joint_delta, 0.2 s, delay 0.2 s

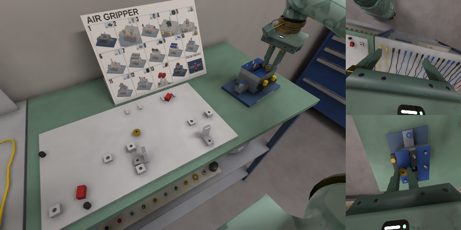R joints 81 78 -61 75 126 -123 119, 456 -587 985, 1 1 -100, 99 17 2, 21. L joints 37 146 -23 131 162 -85 32, 268 410 1123, 0 0 -100, 0 100 0, 110. Torso joints 286. Base. Head -29 49. Camera 156 -38 1318, 58 -32 -75, -48 -88 0

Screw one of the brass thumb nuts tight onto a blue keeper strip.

R500499500499500500496515 B500500500
